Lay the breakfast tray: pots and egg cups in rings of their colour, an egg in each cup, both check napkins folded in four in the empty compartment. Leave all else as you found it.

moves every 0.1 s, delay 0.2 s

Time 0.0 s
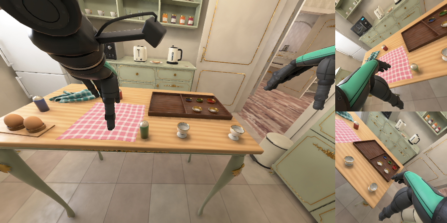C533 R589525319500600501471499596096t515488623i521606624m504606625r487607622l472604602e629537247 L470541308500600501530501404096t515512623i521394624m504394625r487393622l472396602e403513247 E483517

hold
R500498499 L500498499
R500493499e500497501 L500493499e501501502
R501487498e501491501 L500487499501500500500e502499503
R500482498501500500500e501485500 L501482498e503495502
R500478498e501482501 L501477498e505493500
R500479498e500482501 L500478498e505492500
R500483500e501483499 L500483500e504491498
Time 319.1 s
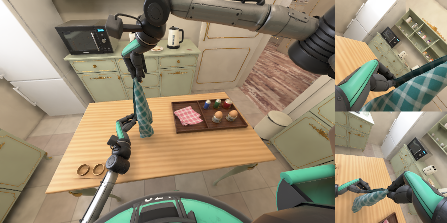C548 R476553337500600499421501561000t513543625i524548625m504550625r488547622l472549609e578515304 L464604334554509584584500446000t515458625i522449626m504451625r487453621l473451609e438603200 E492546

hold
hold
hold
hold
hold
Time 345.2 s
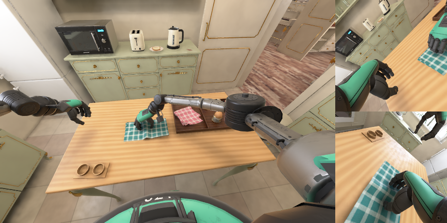C548 R471638343500600500401500487053t515512624i521580626m504581625r487582622l472584609e559562305 L404604330500600500492500400030t515476625i521430625m504430625r487431622l472428609e375533230 E492546

Rt500505500i500498500m500500501r500495500l500495500
Rt501512500i500494500m500498500r500494500l500494500
Rt501519498i500491499m500497499
Rt501521497i500490499m500495499
Ri500491499m500495500r500496500l500496500
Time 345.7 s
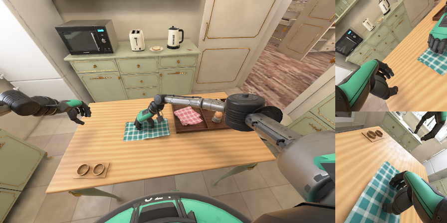C548 R471638343500600500401500487051t515513624i521579625m504580625r487577622l472579609e559562305 L404604330500600500492500400030t515476625i521430625m504430625r487431622l472428609e375533230 E492546

Rt500505500m500495501r500495500l500494500
Rt500498501i500496500r500494500l500494500
Rt500495502m500497501r500495500l500495500
Rr500495500l500496500
Rt500497501
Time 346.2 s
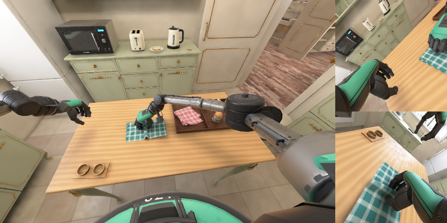C548 R471638343500600500401500487027t516529623i521570624m504573624r487570622l472572609e559562304 L404604330500600500492500400030t515476625i521430625m504430625r487431622l472428609e375533229 E492546

Rt500497501i500500501m500499501l500498500
R502505500t499495501i500502501m500501501r500502500l500502500
Rt499492501i500505501m500503501r500507500l500507500
Rt500490500i500508500m500505500r500510500l500511500
Rt500490500m500506500r500509500
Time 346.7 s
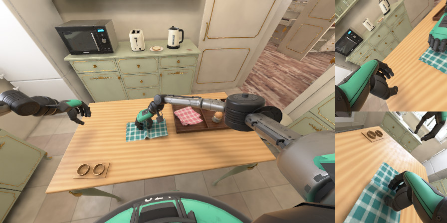C548 R470638343500600500401500487029t515526624i521570625m504572625r487568622l472570609e559562305 L404604330500600500492500400030t515476625i521430625m504430625r487431622l472428609e375533230 E492546

Rt500491500i500508500m500506500
Rt500493501
Rt500494501i500506501m500504501
Rt500499501i500501501m500500501r500499500l500499500
R502505499t500505500i500498500r500495500l500495500
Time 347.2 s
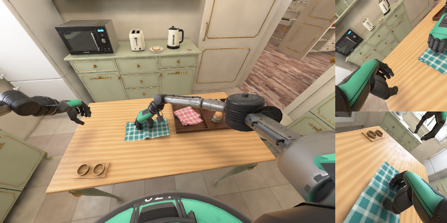C548 R471638343500600500401500487046t515516624i521577625m504578625r487578622l472580609e559562304 L404604330500600500492500400030t515476625i521430625m504430625r487431622l472428609e375533230 E492546

Rt501512499i500495500m500498500
Rt501517497i500492499m500497499
Rt501517497i500492499m500495499r500498500
Ri500493499m500495500r500497500l501497500
Rt500502500r500496500l501496500
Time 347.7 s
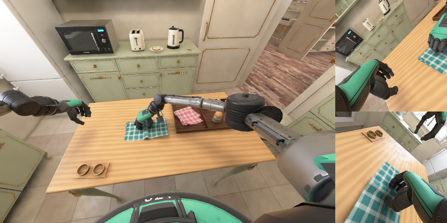C548 R471638343500600500401500487028t516531622i521573625m504575624r487573622l472575609e559562304 L404604330500600500492500400030t515476625i521430625m504430625r487431622l472428609e375533229 E492546

Rt500497501r500496500l500496500
R502505500t500496502i500499501m500499501r500497500l500497500
Rt500495502i500500501r500499500l500499500
Rt499493502i500502501m500500501r500502500l500502500
R503506500t499491502i500503501r500504500l500504500
Rt499491501
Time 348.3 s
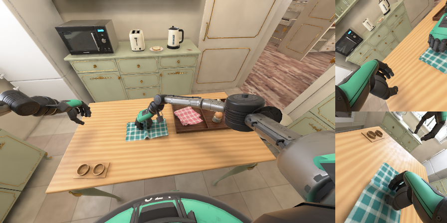C548 R470638343499600500401499487023t516531623i521569625m504571625r487568622l472570609e559562304 L404604330500600500492500400030t515476625i521430625m504430625r487431622l472428609e375533230 E492546

Rt499490501i500503501m500501501
Rt499490501i501504501
Rt500493501i501502501m500499501r500499500l500499500
hold
R502506500t500500501i500499500m500497500r500497500l500498500
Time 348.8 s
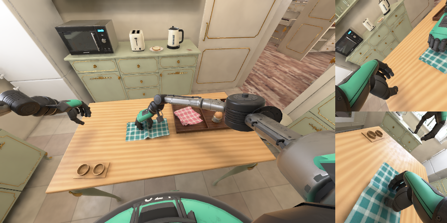C548 R471638343500600500401500487033t515523624i521570625m504572625r487572622l472574609e559562305 L404604330500600500492500400030t515476625i521430625m504430625r487431622l472428609e375533230 E492546

R502506499t500504499i500497499m500499499r500493500l500493500
R502505499t501512498i499493499m500497499
Rt501517496i499491498m500496499
Rt502516496i500492498
Rt501511497i500493498m500496499r500498500l500497500
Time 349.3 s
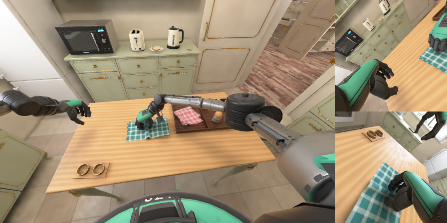C548 R471638343500600500401500487019t515532623i521564624m504568624r487565622l472567609e559562304 L404604330500600500492500400030t515476625i521430625m504430625r487431622l472428609e375533229 E492546

R502504500t500503499i500497499r500497500l500497500
R502505500t499498502i500499501m500499501l500497500
Rt499495502i500501501r500498500
Rt499494502r500498500l500498500
Ri500502501r500498500
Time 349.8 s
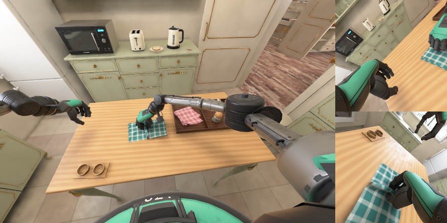C548 R471638343500600500401500487009t516537622i521559623m504564624r487561622l472563609e559562304 L404604330500600500492500400030t515476625i521430625m504430625r487431622l472428609e375533230 E492546

R502506500t500495501i500503501m500501501r500500499l501500500
Rt500494502i500505502r500503500l500504500
Rt500493502i500506502m500502502r500506500l500506500
Rt500493502i500507502
Rt500493502i500507502 L500500501
Rt499493502i501507502m500503502
Rt499492502i501508502
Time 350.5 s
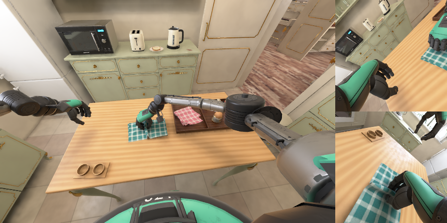C548 R471638343500600500401500487014t515533623i521561624m504564624r487565622l472567609e559562305 L404604330500600500492500400030t515476625i521430625m504430625r487431622l472428609e375533230 E492546

R502507499m499503501
Rt499493501i500507501
Rm499503501
Ri500506501
Rt500494501m500502501
Rt500501501i500499501m500498501r500497500l500497500
R502506500t501504499i500498500m501499500r500495500l500495500
Rt501513497i500494499m501497499r500494500l500494500
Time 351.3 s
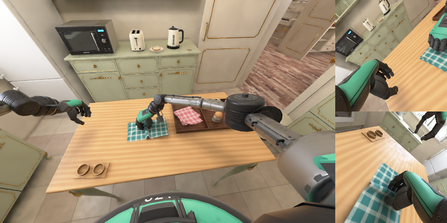C548 R471638343500600500401500487022t515528624i521566625m504565625r487565622l472567609e559562305 L404603330500600500492500400030t515476625i521430625m504430625r487431622l472428609e375533230 E492546

R502505500t502521494i500489497m501494498r500495500l500495500
hold
R502504499t501511496m500496499r500498500
Rt501509496i499493498m500496499r500498500l500498500
R502505499
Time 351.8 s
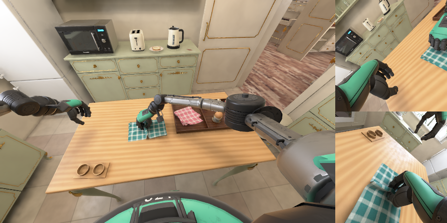C548 R471638343500600500401500487002t515542621i521559624m505560624r487559622l472561609e559562304 L404604330500600500492500400030t515476625i521430625m504430625r487431622l472428609e375533229 E492546

Rt502508497r500498500l500498500
Ri500493498m500497499
Rt502509497
hold
Rm500496499r500499500l500499500
R500499500500500500500i500493498
R501495500500500499500t502510496
R501489500i499492497m500496499
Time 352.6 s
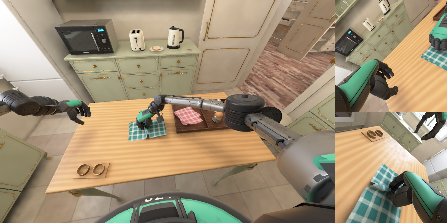C548 R471638343500600500401500487000t515544621i521558624m504559624r487556622l472558609e559562304 L404604330500600500492500400030t515476625i521430625m504430625r487431622l472428609e375533229 E492546

R502478499r500499500l501499500
R501467500500501500500
R500462500
R500461500500502500500i500492498e510477506
R501461499500503499500
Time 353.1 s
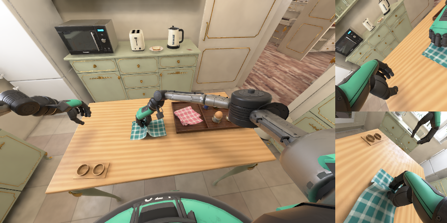C548 R471628342500600500401500488000t515544621i520558624m504558625r487554622l473556609e563557306 L404604330500600500492500400030t515476625i521430625m504430625r487431622l472428609e375533229 E492546

R503462498500505499500t502511496m500496499
R505465496500508500500i500492497r500499500l500499500
R506467496500511500500m500495499
R506474496500511500500t502512495i499491497m500495498
R505481496499508500500r500499500l500499500
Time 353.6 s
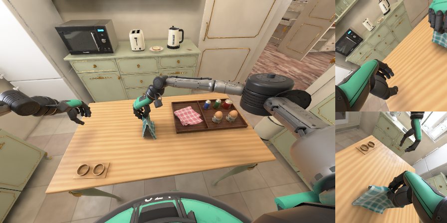C548 R473609341501600500400501498000t516543622i521557625m504557625r487554622l473556609e571545308 L404604330500600500492500400030t515476625i521430625m504430625r487431622l472428609e375533229 E492546

R502490498499504500500
hold
hold
Rm500495498
hold
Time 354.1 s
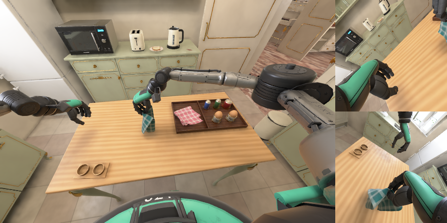C548 R474602340501600500400501508000t515543622i521557625m504556625r487553622l473555609e574542308 L404604330500600500492500400030t515476625i521430625m504430625r487431622l472428609e375533229 E492546

Rt502513495
hold
Ri500490497r500499500
Rl500499500
Rm501495498
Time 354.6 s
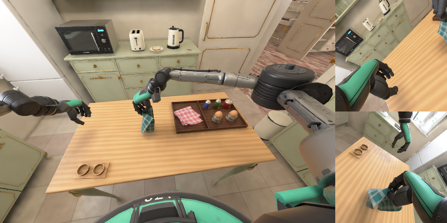C548 R474602340501600500400501507000t515543622i521557625m503556625r487553622l473555609e573542308 L404604330500600500492500400030t515476625i521430625m504430625r487431622l472428609e375533229 E492546

Ri499490496
Rt501514494
hold
hold
hold
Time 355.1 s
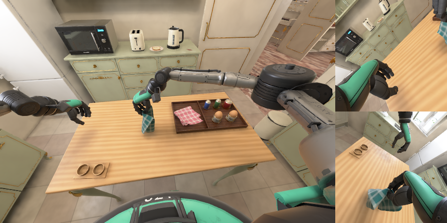C548 R474602340501600500400501507000t516543622i521557625m504556625r487552622l473554609e573542308 L404604330500600500492500400030t515476625i521430625m504430625r487431622l472428609e375533229 E492546

hold
hold
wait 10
R506500499500504500500e507493499
R513500497500507500500
R521500495500512500500
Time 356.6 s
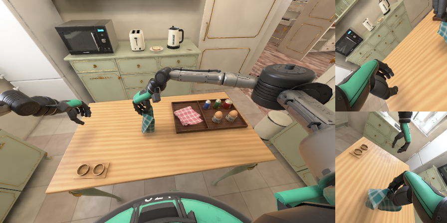C548 R474602340501600500400501507000t515543622i521557625m504556625r487552622l473554609e573542308 L404604330500600500492500400030t515476625i521430625m504430625r487431622l472428609e375533229 E492546

R527500494500516500500
R532501493500519499500
R533501493500519499500
R533501493500519500500
R533501493500520500500
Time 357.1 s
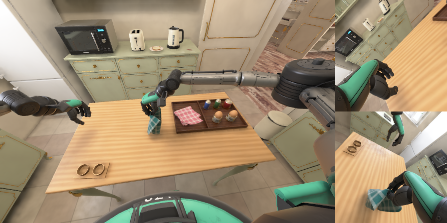C548 R485603338501600500404501529000t515543622i521557625m504556625r487552622l473554609e585538304 L404604330500600500492500400030t515476625i521430625m504430625r487431622l472428609e375533229 E492546

R533501493500520500500
R533501493500520499500
R533502492499519499500
R533502492499519499500e524499481
R533501493500520500500e523498480
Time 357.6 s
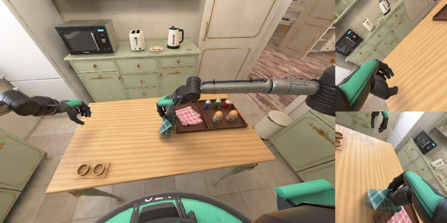C548 R502603334500600500420500560000t515543622i521557625m504556625r487552622l473554609e601537296 L404604330500600500492500400030t515476625i521430625m504430625r487431622l472428609e375533229 E492546

R533501493500520500500
R533501493500519499500
R533501493500519499500
R533501493500520499500
R534502493499520499500
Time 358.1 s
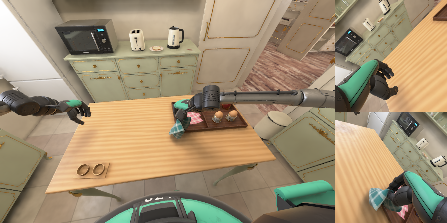C548 R520604330500600500448500586000t515543622i521557625m504556625r487552622l473554609e614537283 L404604330500600500492500400030t515476625i521430625m504430625r487431622l472428609e375533229 E492546

R533502493499519499500
R531502495500519500500
R526505502500517500500
R520508511500513499500
R510513524500507499500
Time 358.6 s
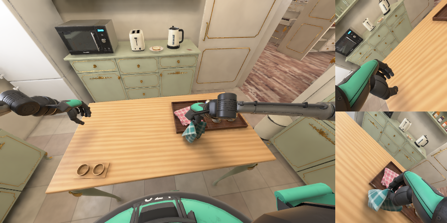C548 R537605327499600499481500598000t515543622i521556625m504556625r487552622l473554609e621538273 L404604330500600500492500400030t515476625i521430625m504430625r487431622l472428609e375533229 E492546

R502516533e489501518
R498516537
R497514536500500500500
R496513534
R496511533
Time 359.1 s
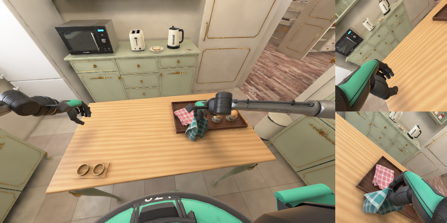C548 R541611339500600499489501599000t515543622i521556625m504556625r487552622l473554609e617539278 L404604330500600500492500400030t515476625i521430625m504430625r487431622l472428609e375533229 E492546

R496511533
R497512533500500500500
R497513532499500500500e482502518
R497514530498500500500
R497514530498500500500
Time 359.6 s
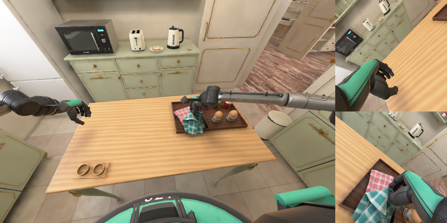C548 R539618357500600498490502599000t515543622i521556625m504556625r487552622l473554609e609542288 L404604330500600500492500400030t515476625i521430625m504430625r487431622l472428609e375533229 E492546

R497515529498500500500
R497514526
R497514523499500499500
R498512522499500500500
R498512521499500500500
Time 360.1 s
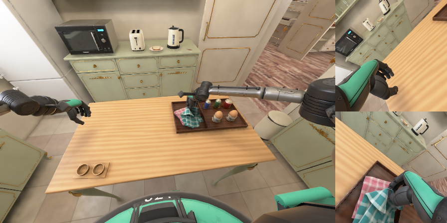C548 R537625371500600494489506599000t515543622i521556625m504556625r487552622l473554609e599544296 L404603330500600500492500400030t515476625i521430625m504430625r487431622l472428609e375533229 E492546

R498512520499500500500
R498512519499500500500
R498511518499500500500
R498510516
R499506510
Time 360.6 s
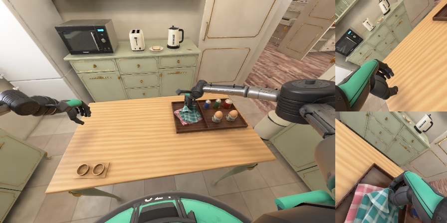C548 R536632383501600491489509599000t515543622i521556625m504556625r487552622l473554609e587550302 L404603330500600500492500400030t515476625i521430625m504430625r487431622l472428609e375533229 E492546

hold
R501500501500501500500
R500499500
hold
Rt502513495
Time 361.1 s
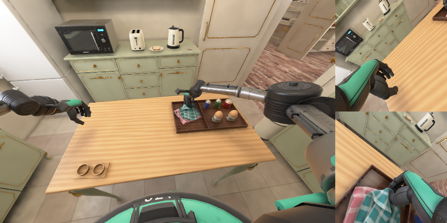C548 R536634387501600490490510599000t515543622i521556625m504556625r487552622l473554609e583551303 L404603330500600500492500400030t515476625i521430625m504430625r487431622l472428609e375533229 E492546

Rt501507497i500495498m500499499r500504500l499504500
Rt500493501i500504500m500506500r500511500l500507500
Rt500484502i500510500m500511500r500515500l500513500
Rt500482502i500511500m500511500r500510500l500509500
Rm500507501r500506500l501508500
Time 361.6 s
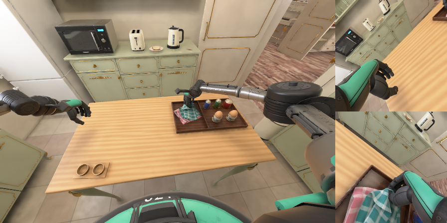C548 R536634387501600490490510599000t515543622i521557625m504557625r487556622l472557609e583551303 L404603330500600500492500400030t515476625i521430625m504430625r487431622l472428609e375533229 E492546

Rt500496500i500503500l500505500
Rr500502500
Rm500505501
hold
Rm500506501
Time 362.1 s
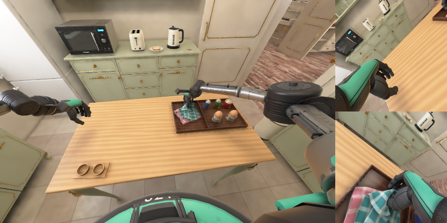C548 R536634386501600490490510599025t515526624i521568625m504565625r487568622l472570609e583551303 L404603330500600500492500400030t515476625i521430625m504430625r487431622l472428609e375533229 E492546

hold
Rm500506502
R499500501m500507502
R495499498e498496502
R490499495
R485497495m500506501
R483497496t500502500m500498499r500495500l500495500
R483495497t501506499i500498500m500494499
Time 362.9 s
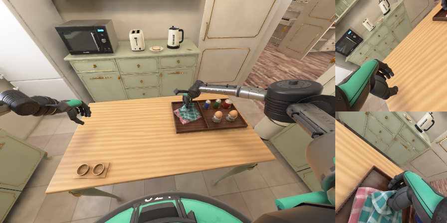C548 R533634385501600490490510599027t515526624i521568625m504571626r487568622l472570609e583550303 L404603330500600500492500400030t515476625i521430625m504430625r487431622l472428609e375533229 E492546

R485496497t501510498i500495499m500493498
R491497498r500498500
Rt500504499m500497499r500498500l500498500
Rt500499500i500501500m500499500
Rt499496502i500502501r500498500l500498500
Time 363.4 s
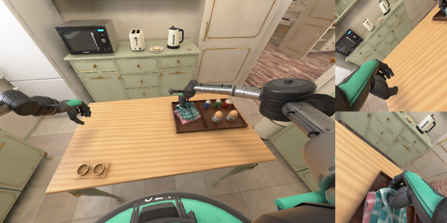C548 R526633384501600490490510599012t516536622i521563624m504564624r487562622l472564609e580550304 L404603330500600500492500400030t515476625i521430625m504430625r487431622l472428609e375533229 E492546

Rt499496502m500500501
R497499498t500496501
R492498496t500499500r500498500l500498500
R487497494i500499500m500499500
R485496493
R485496492t500499500
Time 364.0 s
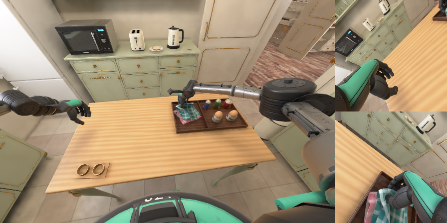C548 R525632383501600490490510599018t515531624i521565625m504564625r487560622l472562609e580550304 L404603330500600500492500400030t515476625i521430625m504430625r487431622l472428609e375533229 E492546

R486497493
R490498495i500501500
hold
hold
hold
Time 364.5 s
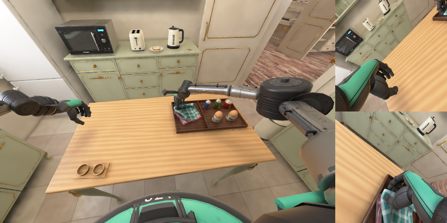C548 R518631380501600490490510599018t515530624i521565625m504563625r487559622l472561609e578550305 L404603330500600500492500400030t515476625i521430625m504430625r487431622l472428609e375533229 E492546

R499492500e501493501
R498483500
R504479497501500500500
R513481493503500500500t500496500i500502500m500504500r500508500l501507500
R523486489504500500500
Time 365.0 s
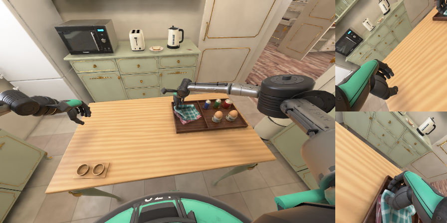C548 R518628380501600490490510599019t515530624i521565625m504563625r487559622l472561609e579547305 L404603330500600500492500400030t515476625i521430625m504430625r487431622l472428609e375533229 E492546

R523491489504500500500m500504500r500507500l500507500
R514497493
hold
R499501500
R499500500500500500500
